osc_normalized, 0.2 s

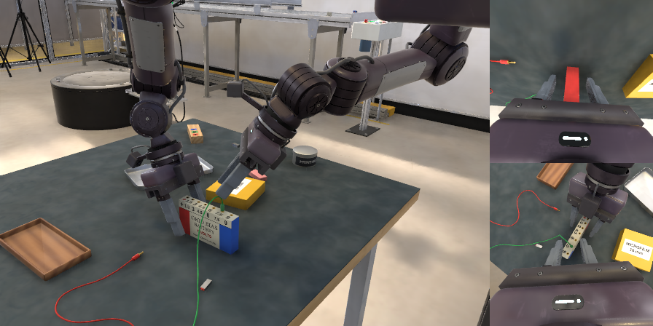R 352 98 123, 46 36 -81, 62 -79 0, 34. L 427 112 24, -42 -3 -91, 7 -100 0, 59. Base. Camera -58 555 439, 57 -71 -41, -77 -63 2

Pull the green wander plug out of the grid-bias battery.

[0.001, 0.006, -0.106, 0.000, 0.000, 0.000, 0.37, -0.001, -0.002, 0.000, 0.000, 0.000, -0.005, 0.65, 0.000, 0.000, 0.000]
